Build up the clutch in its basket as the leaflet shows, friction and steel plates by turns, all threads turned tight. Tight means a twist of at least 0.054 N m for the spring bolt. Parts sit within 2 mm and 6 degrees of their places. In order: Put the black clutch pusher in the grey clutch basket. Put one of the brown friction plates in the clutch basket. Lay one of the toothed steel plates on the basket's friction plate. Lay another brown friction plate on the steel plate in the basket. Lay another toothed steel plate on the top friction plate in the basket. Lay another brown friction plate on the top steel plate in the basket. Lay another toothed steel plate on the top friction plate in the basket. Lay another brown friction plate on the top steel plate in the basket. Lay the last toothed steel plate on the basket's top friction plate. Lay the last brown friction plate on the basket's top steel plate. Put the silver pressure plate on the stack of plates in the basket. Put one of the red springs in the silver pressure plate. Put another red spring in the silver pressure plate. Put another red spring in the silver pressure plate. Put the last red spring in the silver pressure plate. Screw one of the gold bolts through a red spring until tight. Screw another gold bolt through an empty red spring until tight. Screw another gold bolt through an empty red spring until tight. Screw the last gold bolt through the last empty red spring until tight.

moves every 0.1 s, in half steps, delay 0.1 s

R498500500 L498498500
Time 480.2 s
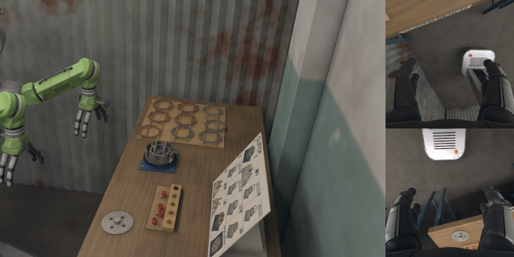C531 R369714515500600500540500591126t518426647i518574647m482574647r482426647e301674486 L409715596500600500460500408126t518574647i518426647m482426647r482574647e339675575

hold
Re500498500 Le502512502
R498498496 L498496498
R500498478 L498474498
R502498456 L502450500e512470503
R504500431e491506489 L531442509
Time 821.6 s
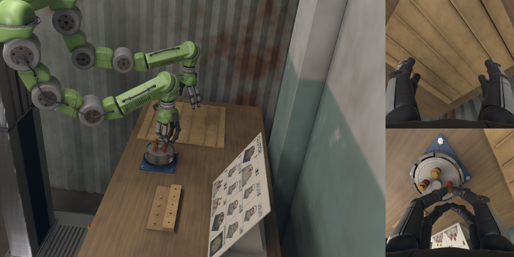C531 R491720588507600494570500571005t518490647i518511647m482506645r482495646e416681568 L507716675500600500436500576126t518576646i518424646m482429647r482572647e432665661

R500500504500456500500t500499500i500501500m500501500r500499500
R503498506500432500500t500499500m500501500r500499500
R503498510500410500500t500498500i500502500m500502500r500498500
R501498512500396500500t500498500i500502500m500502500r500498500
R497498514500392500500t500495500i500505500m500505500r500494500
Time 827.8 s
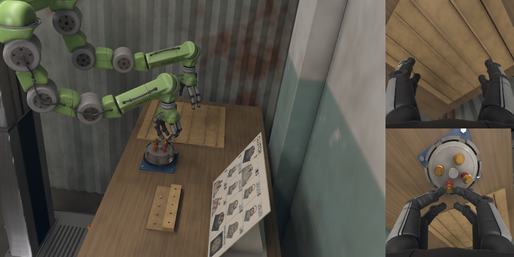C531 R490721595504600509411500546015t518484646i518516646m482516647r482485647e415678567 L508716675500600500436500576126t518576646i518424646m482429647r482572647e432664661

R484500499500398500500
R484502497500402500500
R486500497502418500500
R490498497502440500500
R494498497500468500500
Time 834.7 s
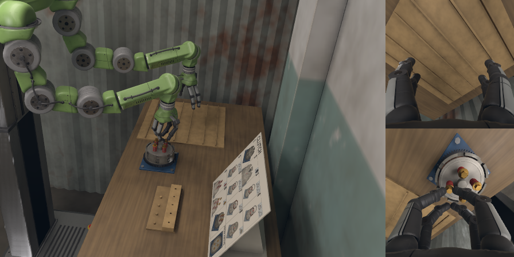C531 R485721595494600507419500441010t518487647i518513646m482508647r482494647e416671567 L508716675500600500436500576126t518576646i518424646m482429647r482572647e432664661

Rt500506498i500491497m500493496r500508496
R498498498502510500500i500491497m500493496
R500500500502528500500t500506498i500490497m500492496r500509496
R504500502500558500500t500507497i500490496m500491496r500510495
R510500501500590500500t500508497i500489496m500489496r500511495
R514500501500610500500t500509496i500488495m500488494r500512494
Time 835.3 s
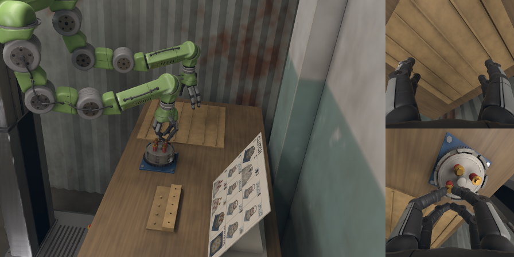C531 R486721596497600509405500468006t518488646i518511646m482507646r482495646e416673567 L508716675500600500436500576126t518576646i518424646m482429647r482572647e432664661

R514500497500616500500
R513500493500616500500
R511500491500616498500
R509500487500618498500
R507500485500618500500
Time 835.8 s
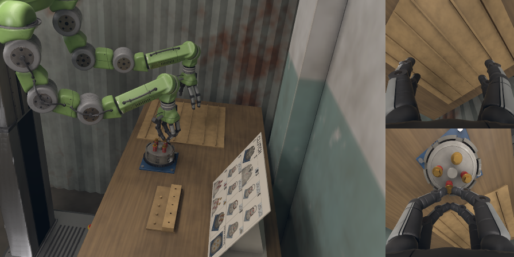C531 R490721595507600507426500568006t518489646i518511646m482506646r482495646e415679567 L508716675500600500436500576126t518576646i518424646m482429647r482572647e432664661

R505500484500618500500e500500504
R502500482500616500500e500498504
R496500482500616500500
R494500480498618500500
R493500485498604500500
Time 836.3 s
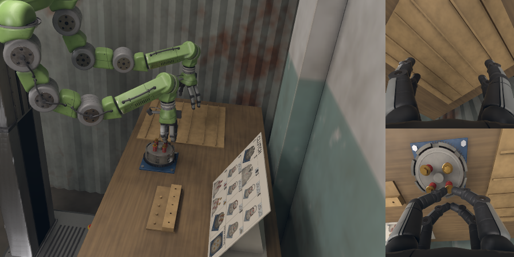C531 R492721590509600498525500597006t518489646i518511646m482506646r482495646e415680568 L508716675500600500436500576126t518576646i518424646m482429647r482572647e432664661

R491500489500580500500
R493500491500552500500
R496500494500524500500
hold
hold
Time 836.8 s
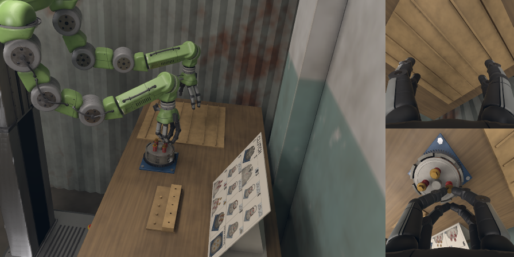C531 R491721588507600493571500571006t518489646i518511646m482506646r482495646e416681568 L508716675500600500436500576126t518576646i518424646m482429647r482572647e432664661

R498500498500488500500t501507497i500490496m500491496r500509495
R500500500500476500500t500502499i500497499m500497499r500503499
R500498504500454500500t500499500i500501500m500501500r500499500
R501498506500430500500t499499500m500501500r500499500
R501498510500406500500t500498500i500502500m500502500r500498500
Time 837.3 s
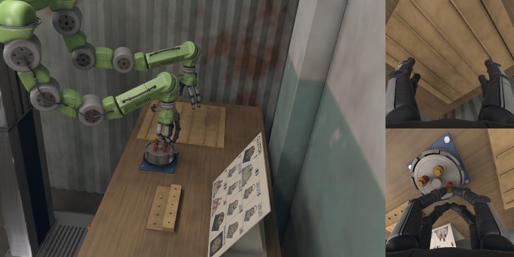C531 R491721589508600495551500586008t518488646i518512646m482508646r482494646e416681568 L508716675500600500436500576126t518576646i518424646m482429647r482572647e432664661

R501498514500392500500t500497500i500502500m500502500r500498500
R499496514500386498500t500497500i500503500m500503500r500497500
R495496512500384498500i500502500
R491498513500384500500i500501500m500505500r500493500
R489498511500384500500
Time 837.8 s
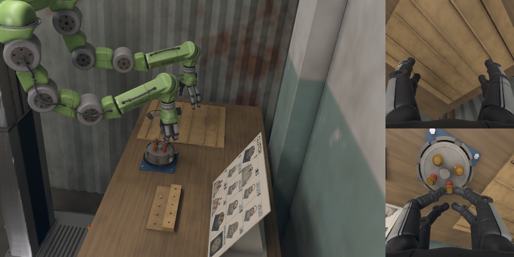C531 R492721593509600504454500589015t518484646i518515646m482511646r482491646e415679567 L508716675500600500436500576126t518576646i518424646m482429647r482572647e432664661

R485498509500386500500
R483498508500386500500
R482500504502384500500m500501500
R482502500502388500500
R486500497500408500500
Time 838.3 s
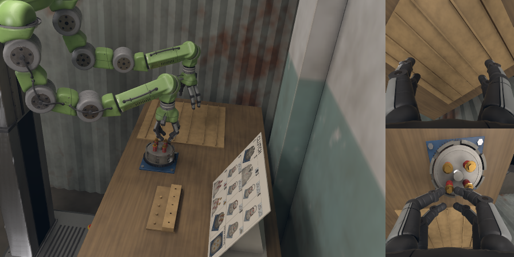C531 R488721596500600510400500503015t518484646i518515646m482515646r482485646e415675567 L508716675500600500436500576126t518576646i518424646m482429647r482572647e432664661

R490498497500434500500
R494498497500464500500
hold
hold
hold
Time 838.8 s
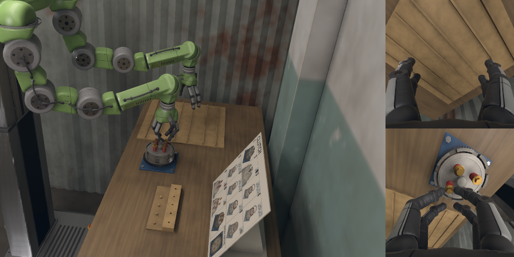C531 R486721595496600509407500463015t518484646i518515646m482515646r482485646e416673567 L508716675500600500436500576126t518576646i518424646m482429647r482572647e432664661

Rt501504500i500495500m500496500r500504500
hold
Rt500504500i500495500r500504500
Rt500499500i500500499m500496500r500504500
Ri500500499m500496500r500504500
Rr500504501
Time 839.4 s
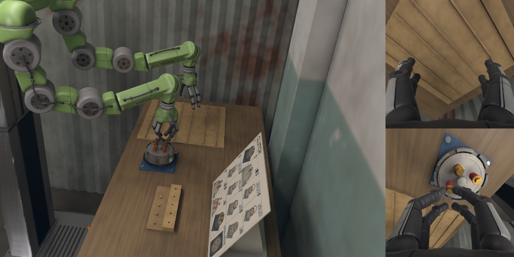C531 R486721595496600509407500463011t518486647i518513647m482510646r482490646e416673567 L508716675500600500436500576126t518576646i518424646m482429647r482572647e432664661

Rm500496500r500505500
Rm500496500
Rt500502499i500498499m500499499r500503498
Rt500505498i500493498m500494497r500507496
R498498498500508500500t500506498i500492497m500493496r500508496
R500498500500526500500
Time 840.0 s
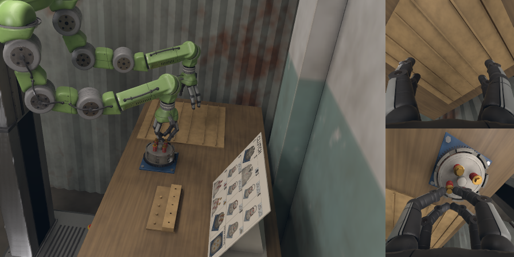C531 R486721595496600509407500463010t518487646i518513646m482507646r482494646e416673567 L508716675500600500436500576126t518576646i518424646m482429647r482572647e432664661

R506498499500552500500t500506498i500492497m500492496r500509496
R510498499500582500500i500491497m500491496r500510496
R512498497500600498500t500507498i500489496m500489496r500512495
R512500495500606498500t500507497i500488495m500488495r500512494
R511500493500606500500r500513494
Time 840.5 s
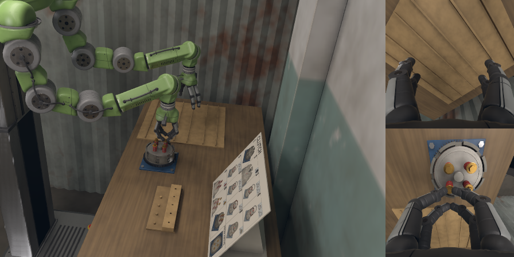C531 R488721596502600509402500519006t518489646i518511646m482507646r482495646e415676567 L508716675500600500436500576126t518576646i518424646m482429647r482572647e432664661

R509500491500606500500t500507497i500487495
R507500487500608500500
R507500485500608500500
R505500484500608498500
R501500484500606498500
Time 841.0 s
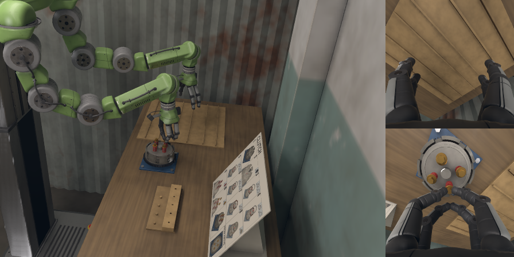C531 R491721593508600504462500592006t518489646i518511646m482506646r482495646e415680567 L508716675500600500436500576126t518576646i518424646m482429647r482572647e432664661

R496500482500606500500
R494500482500606500500
R493500485498596500500
R493500489498574500500
R495500492500548500500
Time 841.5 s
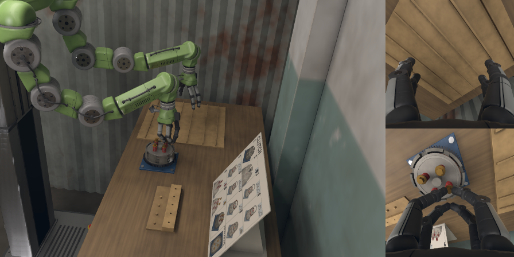C531 R491721589508600495554500584006t518489646i518511646m482506646r482495646e416681568 L508716675500600500436500576126t518576646i518424646m482429647r482572647e432664661

R496500494
R498500496500504500500
R498500496
hold
R498500496500494500500t500504498i500494497m500494497r500507497
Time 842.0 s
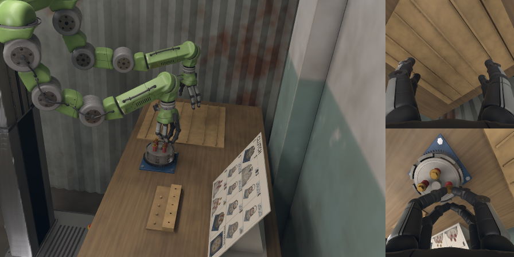C531 R491721589507600493571500571006t518489646i518511646m482506646r482495646e416681569 L508716675500600500436500576126t518576646i518424646m482429647r482572647e432664661

R500500498500486500500t500499500i500499500m500499500r500501500
R500498500500468500500i500501500m500501500r500499500
R502498504500444500500t500498500i500502500m500501500r500498500
R503498508500422500500t500498500i500502500m500502500r500498500
R501496512500404500500t500497500i500502500m500503500r500497500
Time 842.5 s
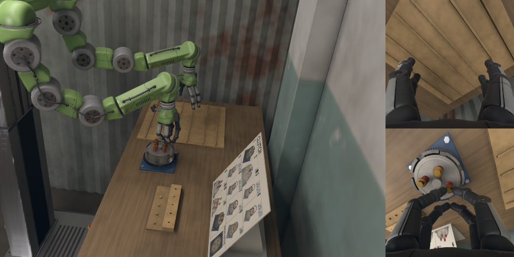C531 R491721589508600495552500585010t518487646i518513646m482508646r482493647e416681568 L508716675500600500436500576126t518576646i518424646m482429647r482572647e432664661

R499496512500394498500i500502500
R497498512500392498500t500499500i500501500m500505500r500495500
R493500513500392500500m500505500r500494500
R491498513502390500500
R489498511502390500500r500496500
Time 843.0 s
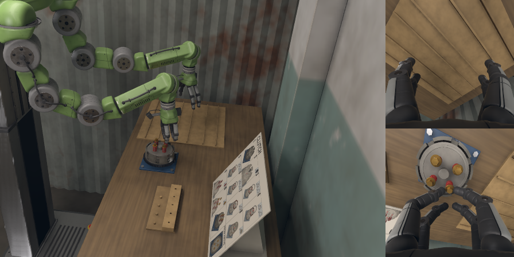C531 R492721593509600503461501592015t518484646i518515646m482513646r482488646e415680568 L508716675500600500436500576126t518576646i518424646m482429647r482572647e432664661

R487498507500392500500
R484498505500392500500i500501500
R482498504500392500500e504474500 Le504500500
R482500500500392500500
R484500497500390500500
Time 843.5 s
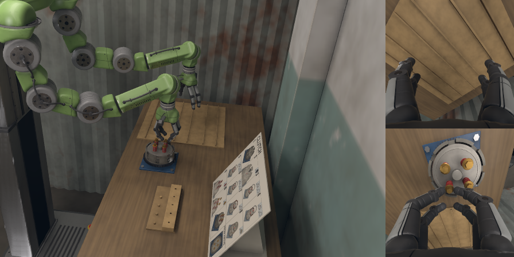C531 R488721596501600509401500516015t518484646i518515646m482515646r482484647e415676567 L508716675500600500436500576126t518576646i518424646m482429647r482572647e432664661

R484502495500402500500
R488498495502424500500
R492500495502452500500
R496498496500480500500
hold
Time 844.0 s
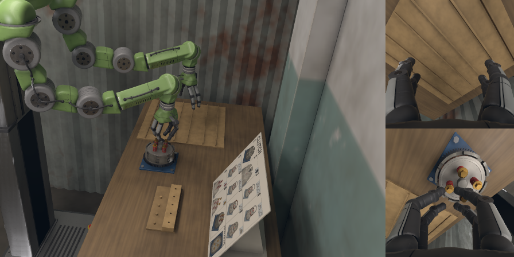C531 R485721595494599508418500442015t518484646i518516646m482515646r482484647e416671567 L508716675500600500436500576126t518576646i518424646m482429647r482572647e432664661

hold
hold
Rt500504500i500496500m500496500r500505500
hold
Ri500496500m500496500r500505500
Rt500499500i500495500m500496500r500505500
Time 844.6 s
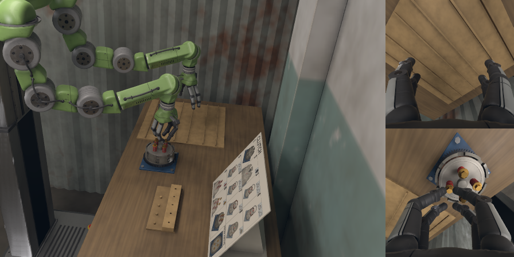C531 R485721595494600508419500441010t518487646i518513646m482512646r482488647e416671567 L508716675500600500436500576126t518576646i518424646m482429647r482572647e432664661

Ri500501500m500496500r500505500
Rm500496500r500505500
Ri500501500m500495500r500505500
Ri500499500m500498500r500501500
Rt500503499i500494498m500495498r500505497
Rt500506498i500490496m500492496r500509495
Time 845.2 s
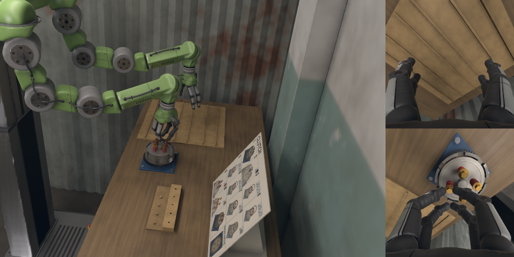C531 R485721595494600508419500441011t518486646i518513647m482507647r482493647e416671567 L508716675500600500436500576126t518576646i518424646m482429647r482572647e432664661

R498498498500510500500
R502498500500528498500t500505498i500491497m500492496r500509496
R506500501500556498500t500506498i500491497m500491496r500510496
R510500501500588500500t500507498i500489496m500489495r500511495
R514500501500610500500t500508497i500488495m500488494r500513494
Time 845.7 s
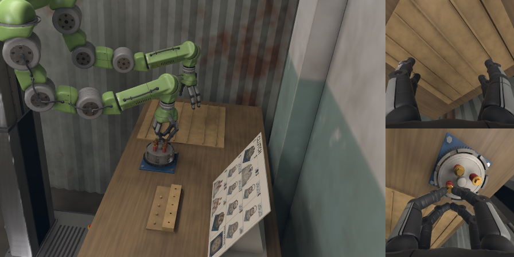C531 R486721596497600509405500468006t518488646i518510646m482506646r482495646e415673567 L507716675500600500436500576126t518576646i518424646m482429647r482572647e432664661

R514500497500616500500
R513500493500618498500i500487495
R513500491500616498500
R511500487500616500500
R507500485500618500500
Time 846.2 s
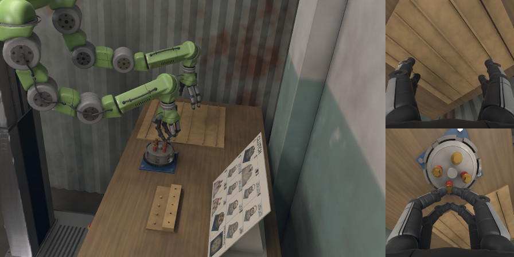C531 R491721595506600507426500568006t518489646i518511646m482506646r482495646e415678567 L508716675500600500436500576126t518576646i518424646m482429647r482572647e432664661

R505500484500618498500
R500500482500616498500
R496500480500616500500
R494500480500616500500
R492500483500604500500
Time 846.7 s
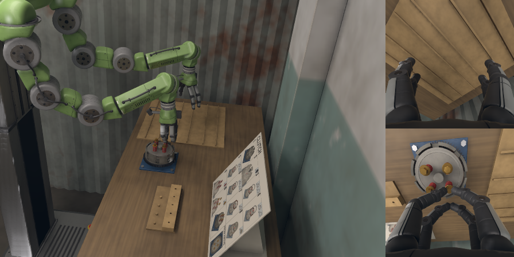C531 R492721591509600498525500597006t518489646i518511646m482506646r482495646e415681568 L508716675500600500436500576126t518576646i518424646m482429647r482572647e432664661

R491500487500582500500
R493500491500552500500
R496500494498522500500
hold
hold
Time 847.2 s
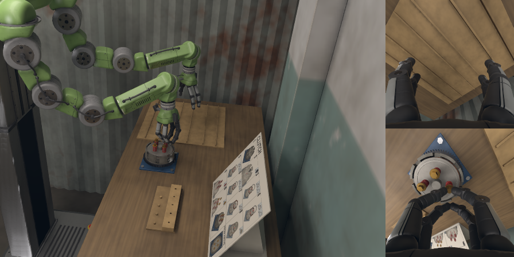C531 R491721588507600493571500571006t518489646i518511646m482506646r482495646e416681568 L508716675500600500436500576126t518576646i518424646m482429647r482572647e432664661

R498500498500490500500t500506498i500490496m500491496r500510496
R498500500500476500500t500502499i500497499m500497499r500503499
R500498502500452500500t500499500i500501500m500501500r500499500
R501498506500428500500i500501500m500501500r500499500
R501498510500406500500t500498500i500502500m500502500r500498500
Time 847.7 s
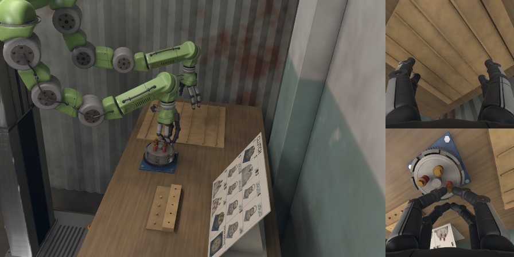C531 R491721589508600495551500586008t518488646i518512647m482508646r482494647e416681568 L508716675500600500436500576126t518576646i518424646m482429647r482572647e432664661

R501498514500394500500t500497500i500502500m500502500r500498500
R499498514500388500500t500497500i500502500m500503500r500497500
R495498514500386500500
R491498513500384500500t500500501m500505500r500493500
R489496511502384500500m500505500
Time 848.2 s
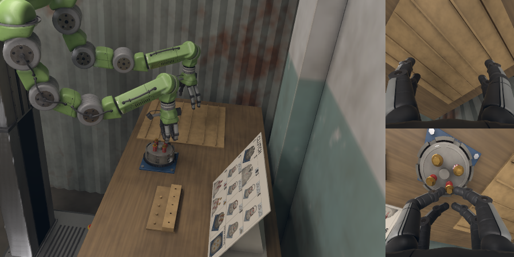C531 R491721593508600504455500589015t518485646i518515647m482511646r482490647e415680568 L508716675500600500436500576126t518576646i518424646m482429647r482572647e432664661

R485498509502384500500
R484498505500386500500
R484500503500386500500t500499500
R482500500500390500500
R484500497502408500500
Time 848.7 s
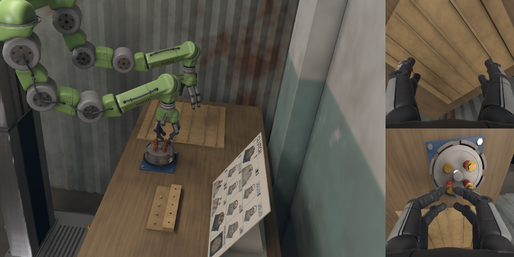C531 R488721596500600509400500504015t518485647i518515647m482515646r482485647e416676567 L508716675500600500436500576126t518576646i518424646m482429647r482572647e432664661

R488498497502434500500
R494498497500464500500
hold
hold
hold
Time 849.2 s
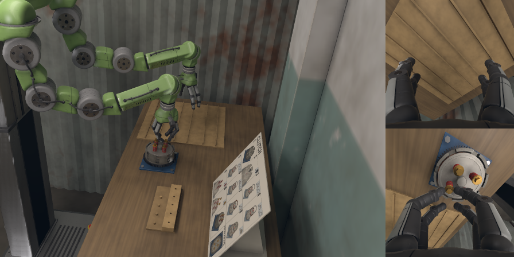C531 R486721595496600509407499464015t518484647i518515647m482515646r482485647e416673567 L508716675500600500436500576126t518576646i518424646m482429647r482572647e432664661

Rt500506500i500494500m500496500r500505500
hold
Rt500506500i500494500m500496500r500505500
Rt500500499i500499499m500495500r500505500
Rr500505500
Rm500495500r500505500
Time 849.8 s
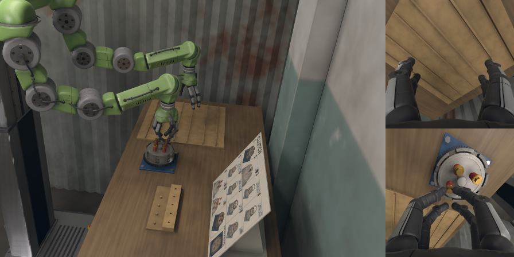C531 R486721595496600509407500464010t518487647i518513647m482510647r482491647e416673567 L508716675500600500436500576126t518576646i518424646m482429647r482572647e432664661

Rm500495500r500504500
Rt500503499i500496499m500498499r500502499
Rt500506498i500491497m500494497r500507496
Rt500507498i500490497m500493496r500508496
R498498500500510498500i500490496m500492496r500508496
R500500500500526498500t500507497i500489496m500491496r500509496
R504500500500552500500t500508496i500488495m500490495r500511495
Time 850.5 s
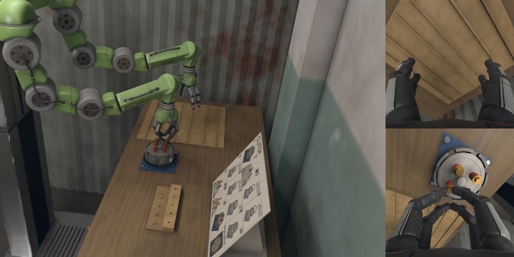C531 R486721595497600509406500467008t518488647i518511647m482507646r482495646e416674567 L508716675500600500436500576126t518576646i518424646m482429647r482572647e432664661

R510500499502580500500t500509496i500487495m500489495r500512494
R512500499502598500500
R512500495500606500500
R511500493500608500500
R511500491500606500500
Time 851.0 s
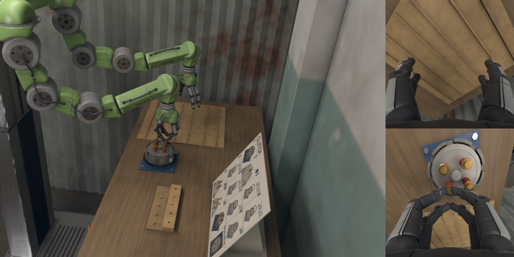C531 R489721595503600509408500539006t518489646i518510646m482506646r482495646e415678567 L508716675500600500436500576126t518576646i518424646m482429647r482572647e432664661

R509500487500606498500
R507500485500606498500
R503500484500606500500
R501500484500606500500
R498500482500606500500
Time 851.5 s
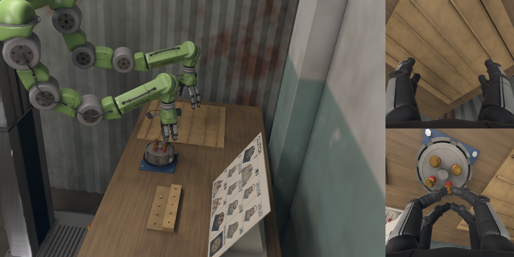C531 R492721592509600502481500598006t518489646i518511646m482506646r482495646e415680568 L507716675500600500436500576126t518576646i518424646m482429647r482572647e432664661

R494500482500606500500
R493500485498596500500
R493500489498574500500
R493500491500546500500
R496500494500520500500
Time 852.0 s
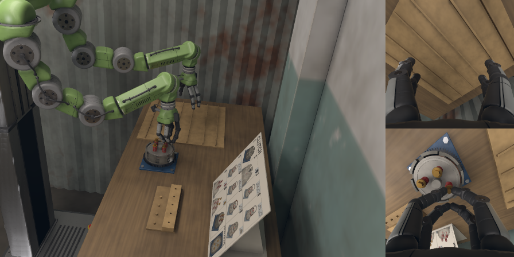C531 R491721589507600494564500577006t518489646i518510646m482506646r482495646e416681569 L508716675500600500436500576126t518576646i518424646m482429647r482572647e432664661

hold
R498500496
hold
R498500496500494500500t500504498i500493497m500494497r500506497
R500500498500486498500t499500500i500499500m500499500r500501500
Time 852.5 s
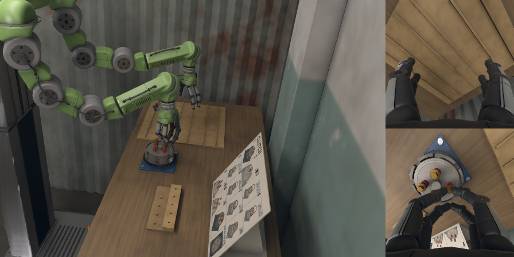C531 R491721589506600493570500571006t518489646i518511646m482506646r482495646e416681569 L508716675500600500436500576126t518576646i518424646m482429647r482572647e432664661

R500500500500468498500t500499500i500501500m500501500r500499500
R502498504500444500500t500499500i500502500m500502500r500498500
R503498506500422500500t500498500i500502500m500502500r500498500
R503498510500404500500t500497500i500502500m500503500r500497500
R499498514500394500500i500503500
